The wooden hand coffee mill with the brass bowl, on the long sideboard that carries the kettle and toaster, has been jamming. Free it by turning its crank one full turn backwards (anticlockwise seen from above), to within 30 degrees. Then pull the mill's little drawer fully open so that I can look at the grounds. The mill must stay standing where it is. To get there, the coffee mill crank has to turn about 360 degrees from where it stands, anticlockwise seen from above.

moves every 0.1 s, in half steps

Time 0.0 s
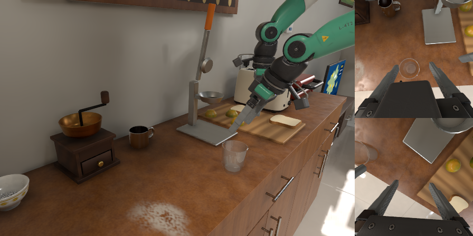C521 R568567438499600499523501597080e603454437 L545566402465588532568500574080e603476349

L500500500500500500497
R482498502500500506500 L492486506502498501500
R454498503500500517500 L476466515505496504493
R449502493501498522500e558554490 L468454519506494506500
R474510472500496519500e582570482 L468456519506494506500
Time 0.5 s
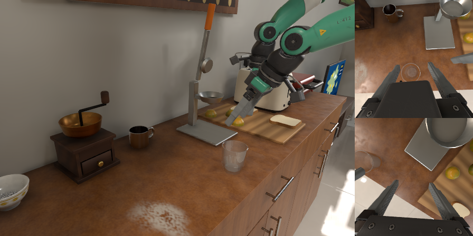C521 R562567438490600499522503598080e606458437 L541560405462586534566500575073e604476349

R503516454499496515500e582566475 L476464515504494506500
R516518446498496512500e570548475 L476466513504494506495
R529516447497498516500e587550479 L476462513504494506500
R547512449496498518500e617558485 L474458514506494506500
R564504454495500521500e642558492 L471452517506494506494
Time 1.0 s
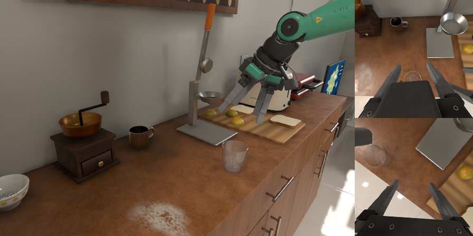C521 R566570428480598498519506598080e625471432 L537553407457583535563500578068e604476349

R579486474493506525500 L466446518508494509500
R587466498493512527500 L459438522507492511494
R593446524493520527500 L457438526506492513500
R587436543495524528500 L454438529506494513496
R577428554497526527500 L453440532508494513500
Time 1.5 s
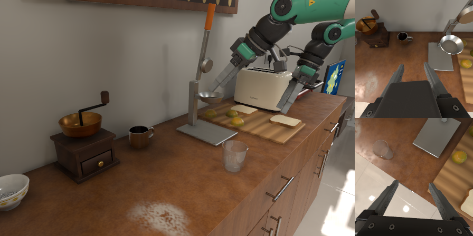C521 R586561429460592497528516595080e662478435 L527539413449578537559500581052e602476350

R568424559498528525500 L453442532508494513496
R563418564500530523500 L450442534507494515500
R558414566502530524500 L452442534508496513497
R555412568505532523500 L452442534508496513500
R553410567507532523500 L452440534508496513497
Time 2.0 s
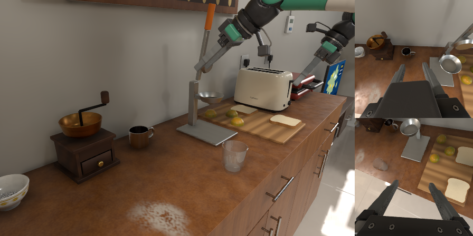C521 R599544442446584506543522588080e689471430 L518528420441570539556501583045e598477354

R550406564511532523500 L453440532508496513500
R549402561513532524500 L454438531511494512500
R543396559515530524500 L456438529511494512500
R541396554517528525500 L457438527511494512496
R531404545517522523500e530454430 L462444523509496511500
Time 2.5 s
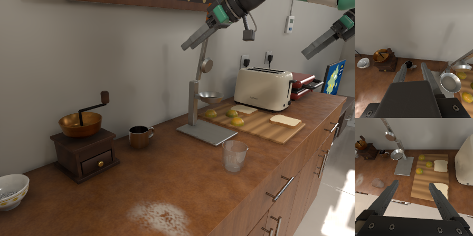C521 R610520455435571528559524577080e703460416 L506513427433561542553500585038e593478359

R522420533515516518500e524462453 L471452517508496509500
R512450521511510512500e514476473 L482470511
R504476512
hold
hold
hold
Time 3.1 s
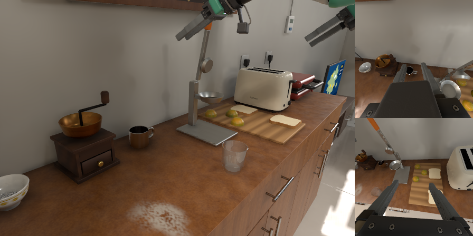C521 R612511458432564536562524575080e706455410 L503508429430558542551499586038e590478361

B500503499
B500511495
B500523489
B501536483
B501547478
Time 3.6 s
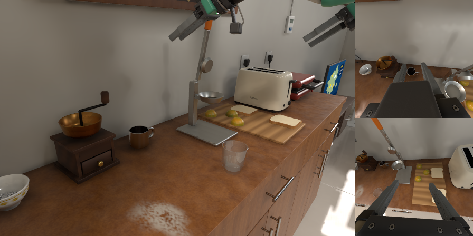C521 R607511451433564538564524573080e701455402 L497508425432558545554499584038e584478356

B502556473
R500500500 B502563470
B502567468
B502568468
B502567468
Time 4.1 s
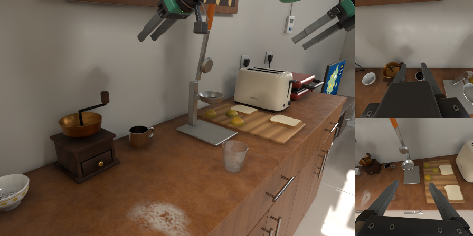C521 R591511432437564544571524566080e678455371 L479508417436558551562499578038e556478338

B502564470
B502558472
B501549476
B501539481
B500527487
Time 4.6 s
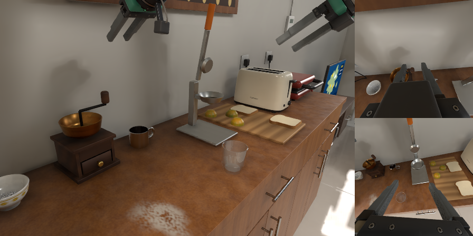C521 R573511414442564550577524559080e655455346 L460508410442558557570499572038e531478325

B500515493
hold
hold
hold
hold
hold
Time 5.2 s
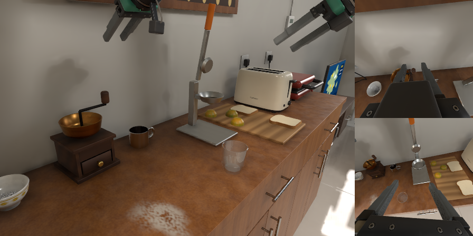C521 R572511413443564551578524558080e652455343 L459508410442558558570499571038e528478323

hold
R500508500e500508500 L500508500e500508500
R500520500e500520500 L500520500e500520500
R500536500e500536500 L500536500e500536500
R500550500e500548500 L500550500e500546500
R500564500e498554502 L500564500e500552498
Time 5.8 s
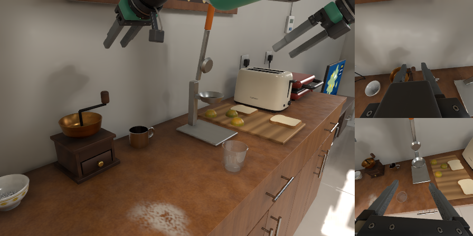C521 R572516413442564551578524558080e652460343 L459512410442558558570499571038e528483323

R500562500e498554502 L500562500e500552498
R500556500e500552502 L500556500e500550500
R500550500e500550500 L500550500e500550500
R500550500e500550500 L500550500e500550500
R500548500e500550500 L500548500e500550500
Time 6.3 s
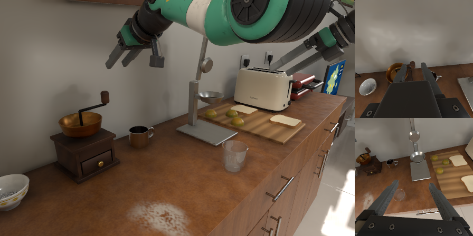C521 R572528413442564551578524558080e651472344 L459525410442558558570499571038e528494323

R500546500e500550500 L500546500e500550500
R500550500e500550500 L500550500e500550500
R500550500e500550500 L500548500e500550500
R500550500e500550500 L500550500e500550500
R500542500e502548498 L500542500e500550500
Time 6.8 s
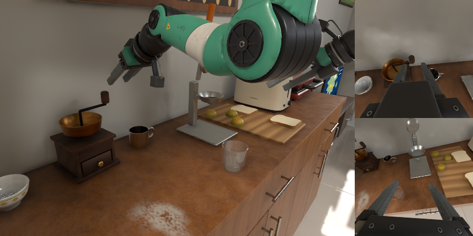C521 R571540413442564551578524558080e651483344 L459537410442558558570499571038e528505323

R500532500e502542498 L500532500e500546502
L500516500
hold
hold
hold
hold
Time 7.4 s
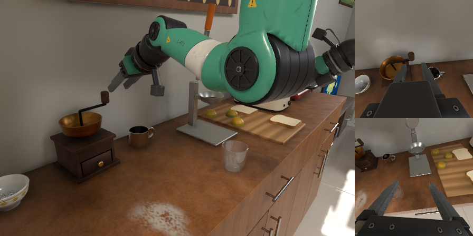C521 R571544413442564551578524558080e652488343 L459541410442558558570499571038e528511323

L474522482500500500497
L447540463500498500493
L424556449498498500500
L420556449498498500500
L419560458498498500500
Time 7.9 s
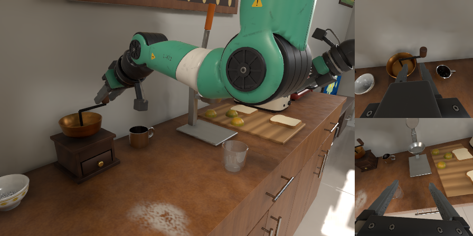C521 R571544413442564551578524558080e652488343 L449549403442558557570499571031e527511324

L420562473
L430558498
L442548517498498500497
L459538526
L472528526498498500500
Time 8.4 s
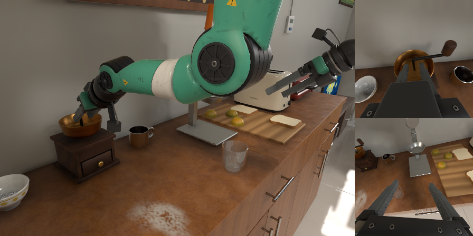C521 R571544413442564551578524558080e652488343 L435560401442559556569500572028e517510331

L482518516500498500472
L491510509
hold
hold
hold
L504502498
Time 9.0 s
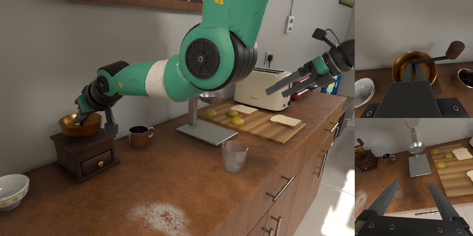C521 R571544413442564551578524558080e652488343 L432563404441558556568500573007e515509333

L509500495
L515500489
L519500486
L519500486
L515500487
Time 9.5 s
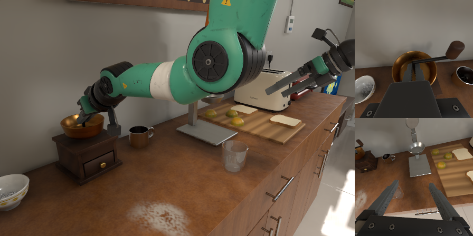C521 R571544413442564551578524558080e651488343 L434563402441558556568500573007e517510331

L511500491
hold
hold
hold
L504500498500500500527
hold
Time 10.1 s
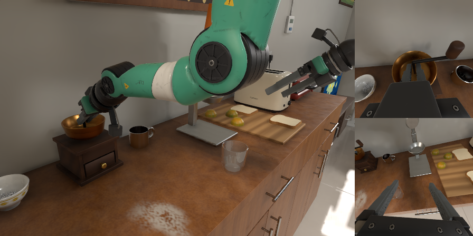C521 R571544413442564551578524558080e652488343 L435563401441559555568500573019e518510331

hold
hold
L504496496
L526478484498500498500
L551458474498500498503
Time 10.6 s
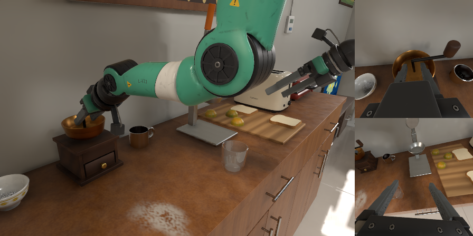C521 R571544413442564551578524558080e651488343 L438560400441559555568500573034e520510329

L573450497496500498500
L579454531496500498500
L572462567496500496500
L557468582
R500500500 L523480578498502496500
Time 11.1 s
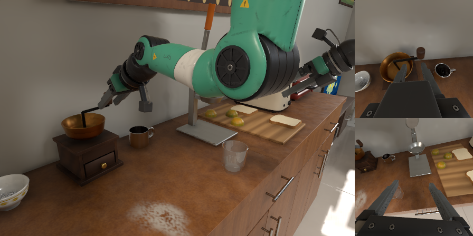C521 R572544413442564551578524558080e651488343 L452552407442562553568500573037e525511326

L487490571
L467498555498502498500
L464502541498500498497
L476502524498500498496
L487502513
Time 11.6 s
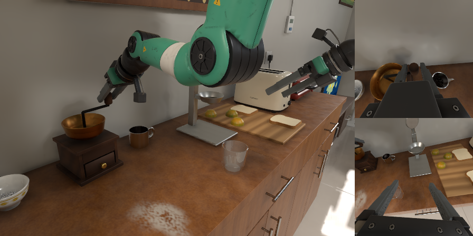C521 R572544413442564551578523558080e651488343 L447551419444564553569500573033e518509337

L495502506500500500497
hold
L500500502500500500497
hold
L500500500500500500497
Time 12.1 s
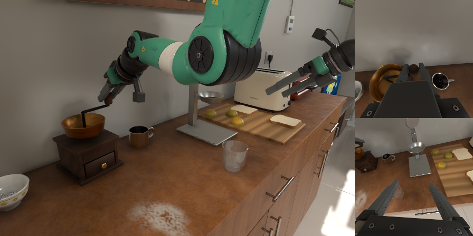C521 R572544413442564551578524558080e651488343 L446551420444564553569500573024e517509338

Re505500507
L500500500500500500497
hold
hold
L487498511500500500496
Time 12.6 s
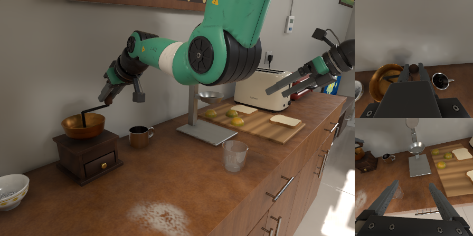C521 R572544413442564551578524558080e652488343 L446551420444564553569500573023e517509338

L472498522500500500509
L447498527
L430498524
L417498510
L412498494
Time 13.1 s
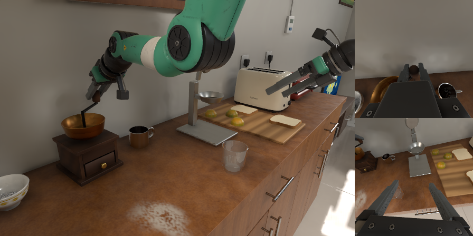C521 R572544413442564551578523558080e651488343 L434551425444564553569499572024e509505345

L414500474
L418500456
L425502441
L434502430
Re505500507 L449502423
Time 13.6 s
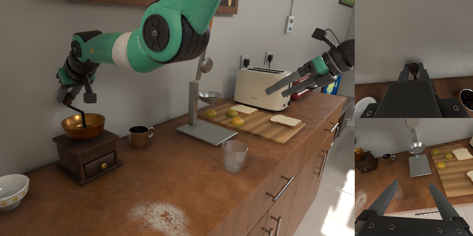C521 R571544413442564551578524558080e651488343 L418551416444564553569500573024e500502345

L459502418
L476500415
L488500413
L506500414
L522500418
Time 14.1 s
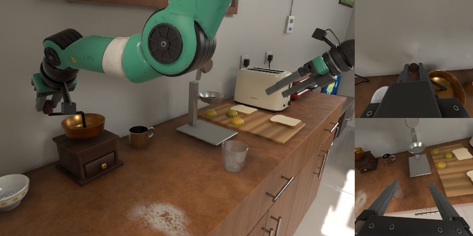C521 R571544413442564551578524558080e651488343 L414551396444564553569500573024e501505337

L541500423
L555502431
L569502444
L578502457
L587502474
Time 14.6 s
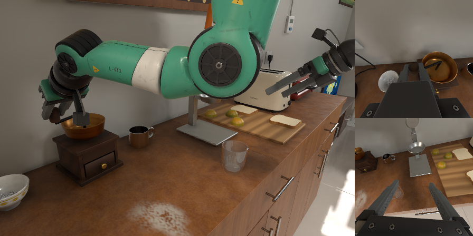C521 R571544413442564551578524558080e651488343 L427551382443563552568501573024e517510328

L593502490
L593502511
Re505500507 L592502528
L584502546
L573502559
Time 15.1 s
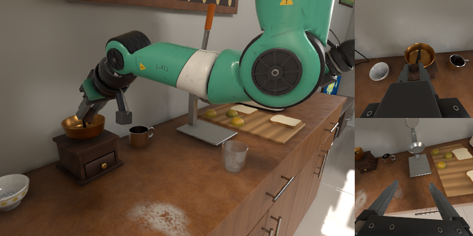C521 R572544413443564551578524558080e652488343 L446551386443564552568500573024e532511321

L562502570
L549500581502502500500
L534500589
L518500592
L502500593
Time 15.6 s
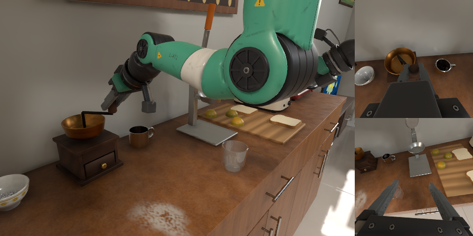C521 R572544413443564551578524558080e651488343 L454551403443563552568500573024e528511322

L486500591
L471498580
L462498569
L461498551
Re505502507 L467498535
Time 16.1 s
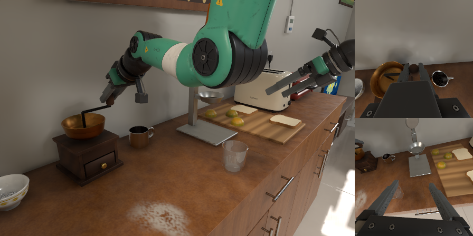C521 R571544413442564551578524558080e651488342 L447551419444564553568500573024e518509336

L480498518
hold
L498498502
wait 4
L500498502
hold
hold
L500498502500500500518
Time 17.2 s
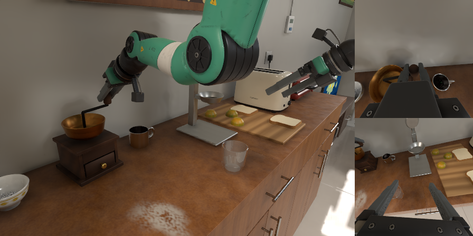C521 R572544413442564551578524558080e651488343 L446551420444564553569500573024e516509339

hold
hold
hold
hold
hold
L507500493
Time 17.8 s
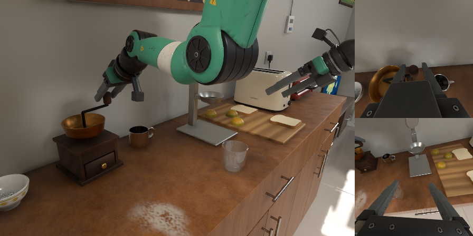C521 R572544413442564551578524558080e651488343 L446551420444564553569500573042e516509339

L531500467
L558502437498498500497
L572520412494496501500
L569540404494494501500
L557560403494494501500
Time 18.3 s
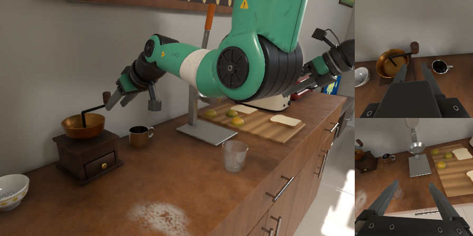C521 R571544413442564551578524558080e651488343 L458555406442565550567502574039e526511326

L547574406494494501500
Re505498507 L526588416492494501500
L507602428492494501496
L487612441492494501500
L476612450494494501500
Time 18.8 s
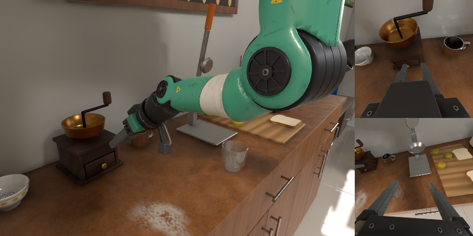C521 R572544413442564551578524558080e652488343 L461576389439566544563507577035e532510316

L474600459494494501500
L479580468
L488550481496498500500
hold
L498506498
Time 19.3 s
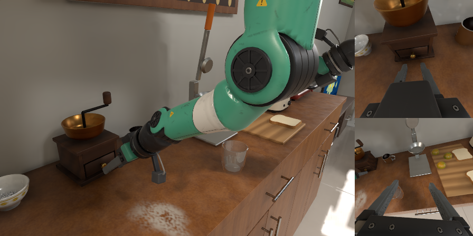C521 R572544413442564551578524558080e651488343 L458589384438567541562509578035e529511322

hold
hold
L481510514500500500497
L463518527500500500494
L455518532
L463510527
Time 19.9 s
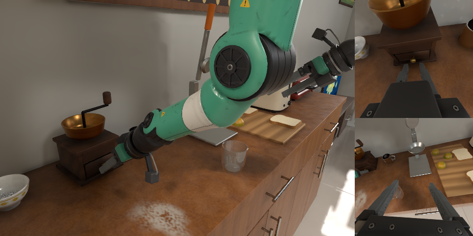C521 R571544413442564551578524558080e651488343 L452591387438567541562509578029e523511328

L480506516
Re505502507 L489502509
hold
hold
hold
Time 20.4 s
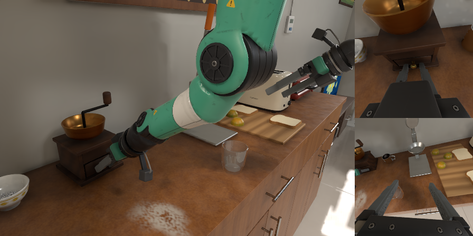C521 R572544413442564551578524558080e652488343 L450592389438567541562510578029e520510331

L500500500500500500472
hold
hold
hold
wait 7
L502502500
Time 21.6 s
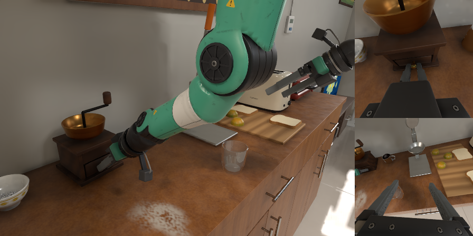C521 R571544413442564551578524558080e652488343 L450592389438567541562510578015e520510331

hold
hold
hold
L495502506
L489502511
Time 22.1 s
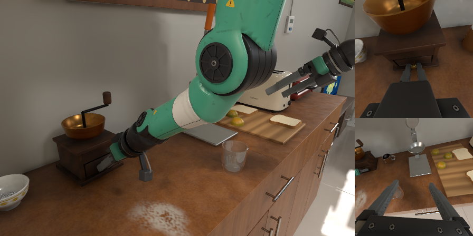C521 R572544413442564551578524558080e651488343 L450592389438567541562510578015e520510331

L485502515
L480502518
L480500518
L489500509
L507500495
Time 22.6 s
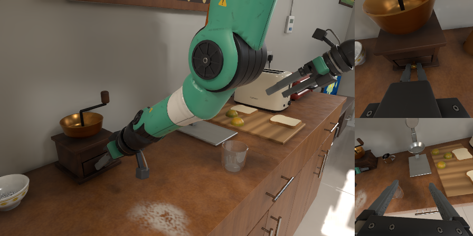C521 R572545413442564551578524558080e651488343 L447592391438567541562510578015e517510334

L524500480
L545500464
Re505500507 L558500453
L561500451
L556500455
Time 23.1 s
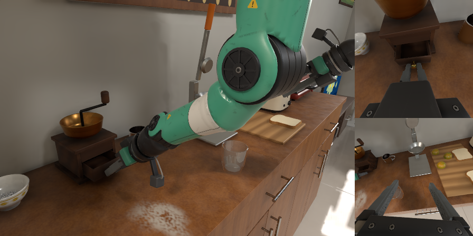C521 R572544413442564551578524558080e652488343 L458592383438567540562510578015e526511325

L548500462
L537500471
L522500484
hold
L502500498
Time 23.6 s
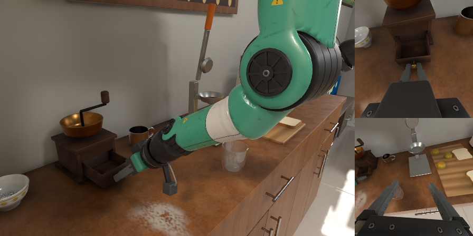C521 R572544413442564551578524558080e651488343 L464592378438567540562510578015e532511318

hold
hold
L500500500500502500521
hold
hold
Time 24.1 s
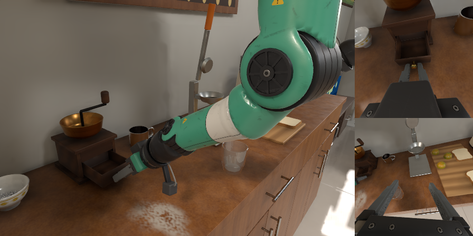C521 R572544413442564551578524558080e651488343 L464592378438567541562510578026e532511318

hold
hold
hold
L504496496500500500506
L522474484502500498500
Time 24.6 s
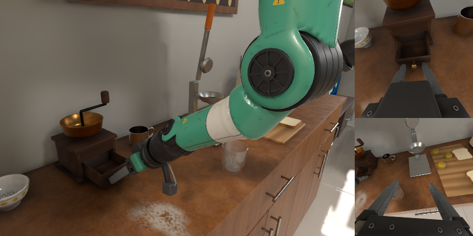C521 R571544413442564551578524558080e651488343 L464592378438567541562510578042e532511317

L541448470504502498505
L552426459508504499500
L552414459510506499506
Re505500507 L550410460510506499500
L548410462510506497503
